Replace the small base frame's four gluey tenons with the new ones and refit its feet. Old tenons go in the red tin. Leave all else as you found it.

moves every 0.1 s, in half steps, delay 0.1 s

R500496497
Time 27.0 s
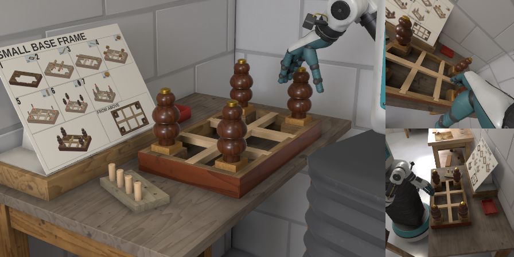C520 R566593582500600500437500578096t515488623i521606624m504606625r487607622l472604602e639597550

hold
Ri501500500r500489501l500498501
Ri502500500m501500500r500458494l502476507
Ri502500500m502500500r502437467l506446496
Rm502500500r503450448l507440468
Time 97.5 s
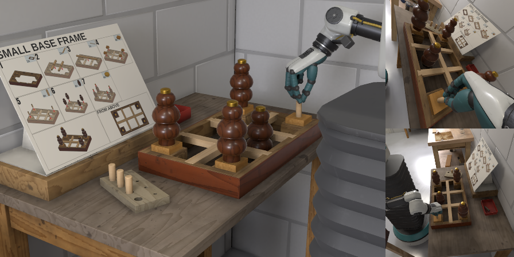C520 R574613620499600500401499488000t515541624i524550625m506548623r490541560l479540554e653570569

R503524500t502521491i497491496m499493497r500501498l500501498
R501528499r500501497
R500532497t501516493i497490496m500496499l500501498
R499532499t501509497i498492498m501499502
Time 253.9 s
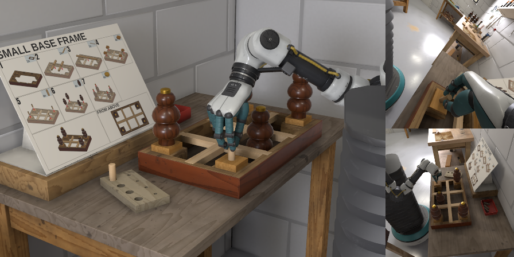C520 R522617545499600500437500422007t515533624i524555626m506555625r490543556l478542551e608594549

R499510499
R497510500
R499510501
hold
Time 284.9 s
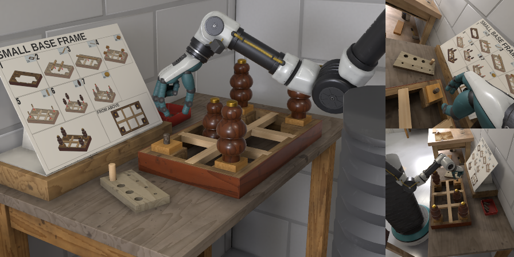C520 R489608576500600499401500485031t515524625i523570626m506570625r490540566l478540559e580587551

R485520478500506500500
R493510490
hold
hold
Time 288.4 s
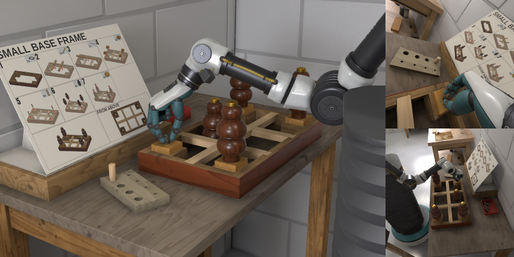C520 R484622571500600500402500482008t515535624i524558626m506557625r490540559l479540554e578590543

R500492497500462500500i498492497l500501498
R503494497500462500500t501512496i498491497m500495498
R501494499500462500500t501513496r499501499l500501499
R500494497500462500500
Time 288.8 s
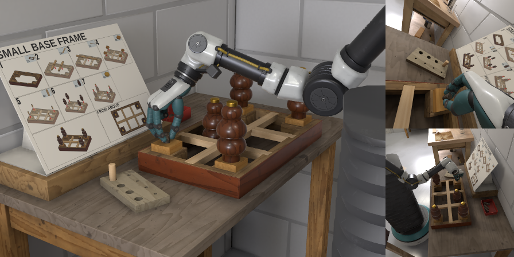C520 R484621571500600500410500456007t515535624i524558626m506557625r491541557l479541552e575586548

R500494497500464500500r499501499l500501499
R501494499500464500500r500501499
R503494497500468500500t501514495i498491496m500494497
R503494497500492500500
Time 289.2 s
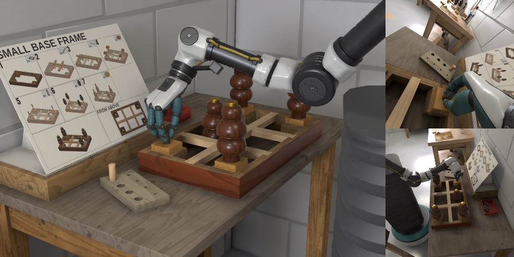C520 R484621571500600500426500433007t515535624i524557626m506557625r490542556l478542551e569581551

R501494499500522500500r500501500
R503496497500536500500
R502494496500538500500
R502494496500538500500
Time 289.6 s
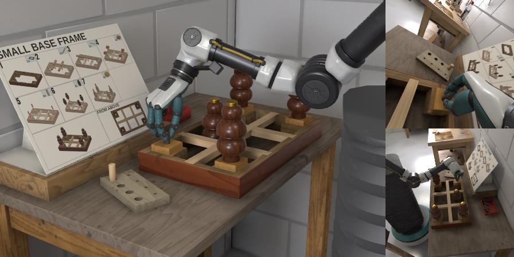C520 R484621571500600500417500444007t515535624i524557625m506557625r490543556l478542551e571583550

R500494497500538500500
R500494497501538501500
R501494499501538501500
R501496499500538500500
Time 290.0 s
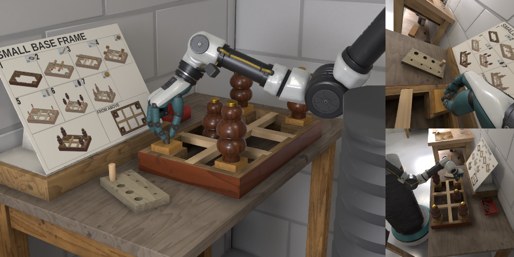C520 R484620571500600500405500470007t515535624i524557625m506557625r490543556l478542551e576587547

R501496499500536500500
R502496496500522500500
hold
Rt504514495
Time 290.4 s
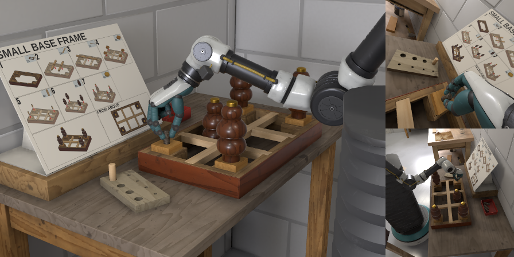C520 R484620571500600500400499490007t514535624i524557625m506557625r490543556l478542551e578590542

hold
R501496499501496499500
R501494499501484499500
R501492499500470500500
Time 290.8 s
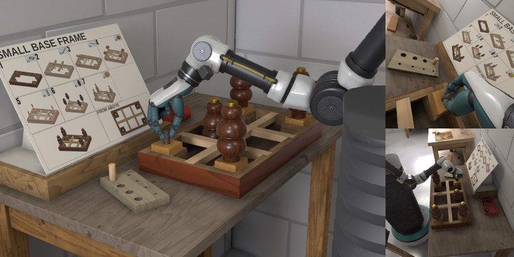C520 R484620571500600500401500487007t515535624i524557625m506557625r490543556l478542551e577590542

R501490499500464500500
R501492499500462500500
R500490497500462500500
R500490497499462501500
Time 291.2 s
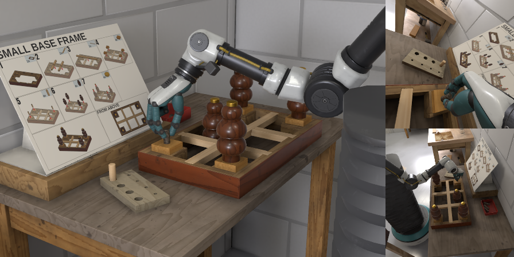C520 R484619571500600500407500462007t515535624i524557625m506557625r490543556l478542551e575587547

R500490497499464501500
R503492497500464500500
R503490497500462500500
R501490499500468500500
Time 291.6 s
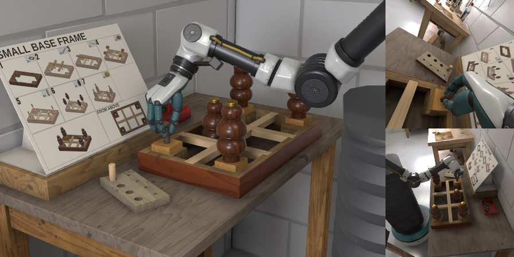C520 R484618571500600500421500438007t515535624i524557625m506557625r490543556l478542551e571582551

R500490497500494500500
R502490496500522500500
R503490497500536500500
R503490497500538500500
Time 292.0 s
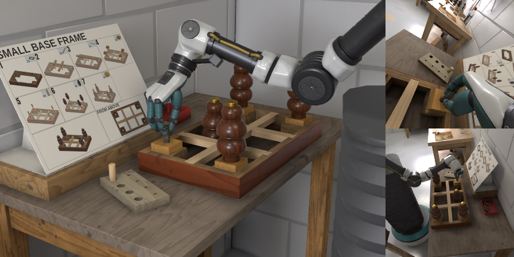C520 R484617571500600500421500439007t515535624i524557625m506557625r490543556l478542551e569581551

R500492497501538501500
R500492497501538501500
R500492497500538500500
R501490499500538500500
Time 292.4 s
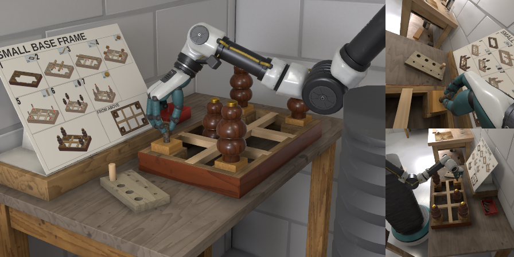C520 R484616571500600500407500463007t515535624i524557625m506557625r490543556l478542551e574585548

R501490499500538500500
R503492497500534500500
R502490496501522499500
R502490496
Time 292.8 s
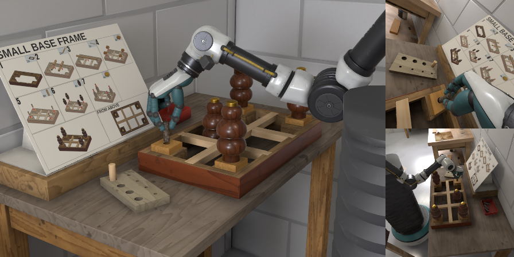C520 R484614571500600500401499488007t515535624i524557625m506557625r490543556l478542551e577589544

hold
Rt502514496i498490497
R501496499
R501496499
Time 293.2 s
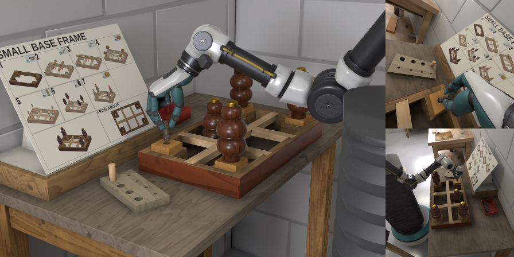C520 R484614571500600500401500490007t515535624i524557626m506557625r490543556l478542551e576589543

R501492499
R501478501501500501500
R504460510
R508454536507502502500
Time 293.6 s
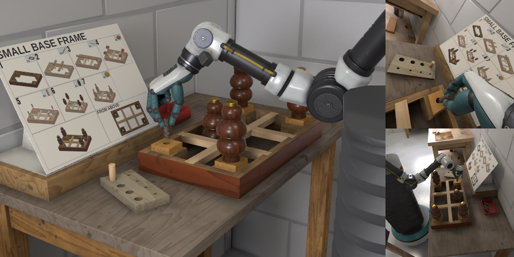C520 R484611572500600500401500490007t515535624i524557626m506557625r490543556l478542551e576589544

R512460560511504500500
R514468580517506501500
R518476590517506501500
R519482594518506502500
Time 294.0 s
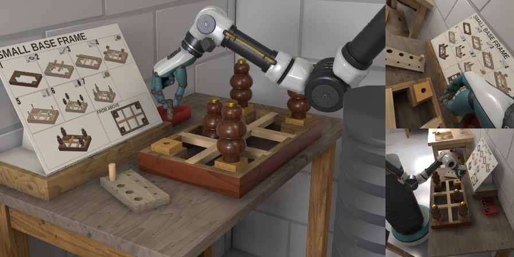C520 R486604586499600510400500493007t515535624i524557626m506557625r490543556l478542551e577585551

R517486596520506501500
R517490596520508501500
R517494596520508501500
R519498594520506501500
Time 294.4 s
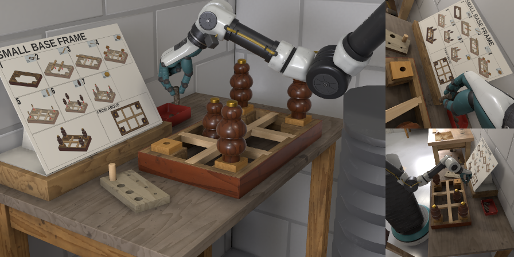C520 R490602608500597523400500498007t515535624i524557626m506557625r490543556l478542551e579580561

R519502597520506501500
R519504594520506501500
R518510593520506501500
R516516588518506499500
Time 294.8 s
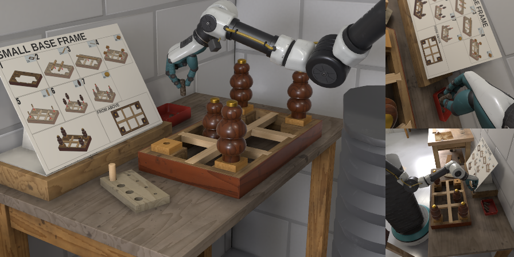C520 R494603630501593536400500503007t515535624i524557626m506557625r490543556l478542551e580575567

R515522581517506498500
R512528563516506499500
R510532540511504500500
R505522517
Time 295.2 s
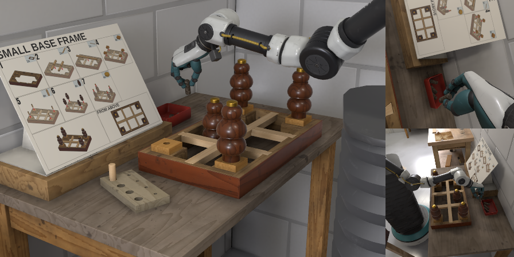C520 R496609646503589546400500507007t515535624i524557626m506557625r490543556l478542551e577571570

hold
hold
Ri498490496m500495498
B501499501
B505492504
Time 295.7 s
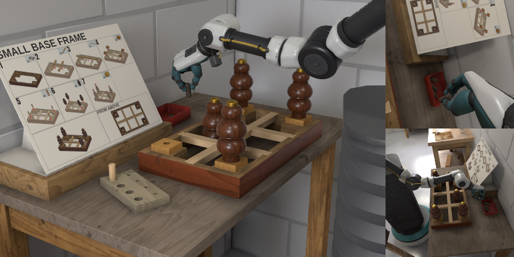C520 R497611648503588547400500507007t515535624i524557626m506557625r490543556l478542551e576570570

B514480511
B521469517
B525464520
B523467518
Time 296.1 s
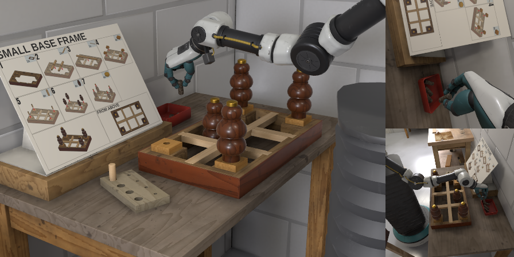C520 R489610652501588548400499504007t515535624i524557626m506557625r490543556l478542551e570570578

B516477512
B506490505
hold
hold
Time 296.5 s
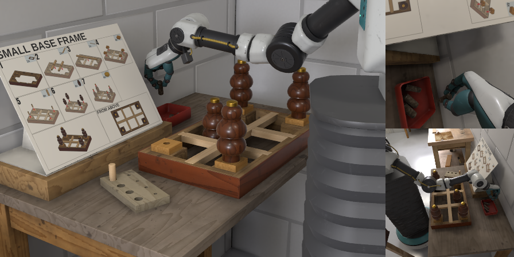C520 R475613662500589546400500500007t515535624i524557626m506557625r490543556l478542551e562571588

hold
hold
hold
hold
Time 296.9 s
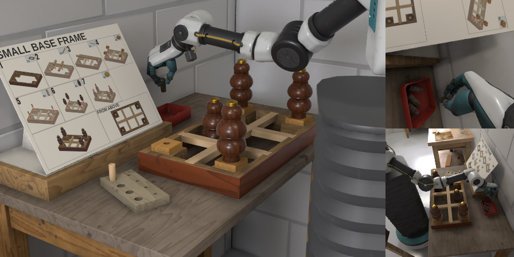C520 R478611659500588547400500500007t515535624i524557626m506557625r490543556l478542551e562570587

hold
hold
hold
R503496497
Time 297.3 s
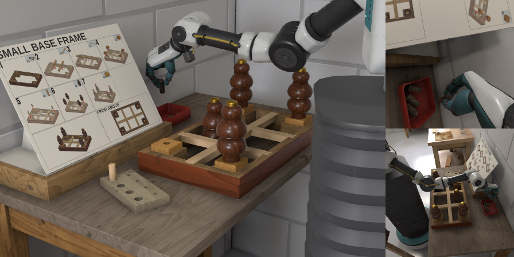C520 R477612660500588547400500500007t515535624i524557626m506557625r490543556l478542551e562571588

R501510499
R502520496
R503522494
R503516494
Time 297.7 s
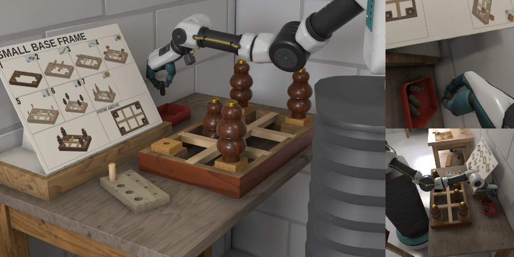C520 R477614660500588547400500500007t515535624i524557626m506557625r490543556l478542551e561571587

R502508496
hold
hold
R503496497
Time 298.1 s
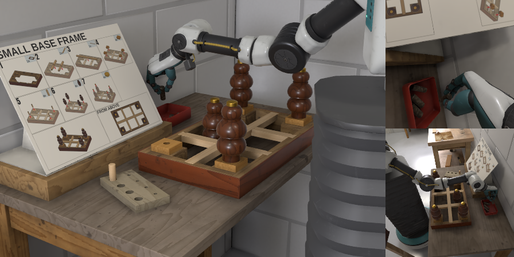C520 R477617660500588547400500500007t515535624i524557626m506557625r490543556l478542551e561571587

R503498497
R504512502
R507530505
R507546505
R505548506
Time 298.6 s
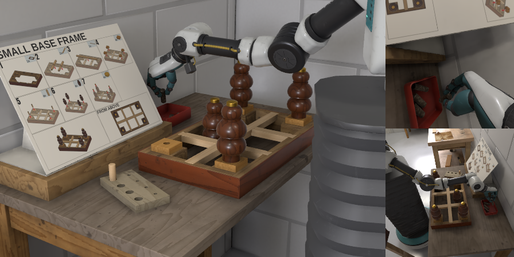C520 R478621661500588547400500500007t515535624i524557626m506557625r490543556l478542551e560571586

R504540502
R503528497
R502512496
R503500497
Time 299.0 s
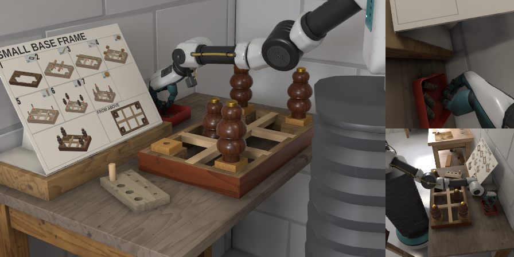C520 R478630662500588547400500500007t515535624i524557626m506557625r490543556l478542551e557569585

hold
hold
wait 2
R503492494t504514495i497489496
hold
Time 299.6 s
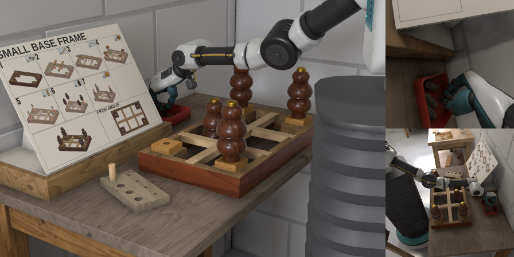C520 R478631662500588547400500500007t515535624i524557626m506557625r490543556l478542551e556569585

hold
R503496497
hold
Rt502511497i499492497m500497499
